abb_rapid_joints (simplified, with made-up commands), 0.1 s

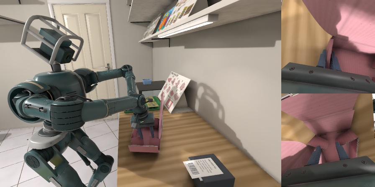R joints 96 30 -103 93 -90 68 -29, 519 -88 74, 17 15 -98, -99 -1 -17, 48. L joints 99 27 -120 105 -128 61 -83, 537 99 35, 58 1 -81, 3 -100 1, 14. Torso joints 327. Base. Camera 591 -708 500, -14 94 -30, 99 14 -5
T_ROB_R: MoveAbsJ [96.2,30.3,-103.1,92.6,-89.6,67.9,-28.9], v10, fine, tool0;
T_ROB_R: g_MoveTo 47.7;
T_ROB_L: MoveAbsJ [99.2,26.6,-119.7,105.1,-128.5,61.0,-83.1], v10, fine, tool0;
T_ROB_L: g_MoveTo 13.6;
Set_torso [326.6];
Set_base [0.0,0.0,0.0];

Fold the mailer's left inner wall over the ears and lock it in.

T_ROB_R: MoveAbsJ [95.1,29.8,-104.1,91.9,-89.6,68.3,-29.5], v150, fine, tool0;
T_ROB_R: g_MoveTo 49.7;
T_ROB_L: MoveAbsJ [99.3,26.4,-119.8,104.3,-128.0,61.7,-83.2], v50, fine, tool0;
T_ROB_L: g_MoveTo 8.8;
Set_base [0.0,0.1,0.0];
